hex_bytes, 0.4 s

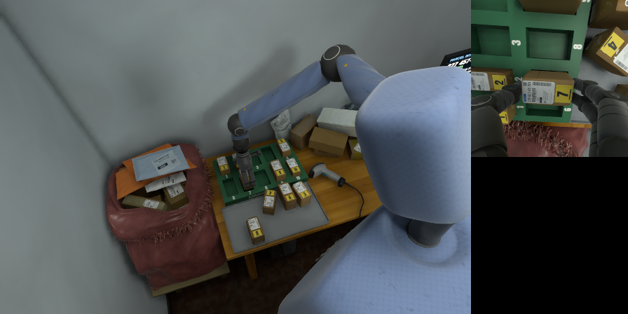R -81 1182 851, 0 100 0, 28 0 -96, 82, tips 0 -57 176, 15 48 178, -15 48 178. Base. Camera 2034, -9 77 64, 99 11 0

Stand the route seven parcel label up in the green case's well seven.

7E78188488008008008E5800800800800800800800800800800800800
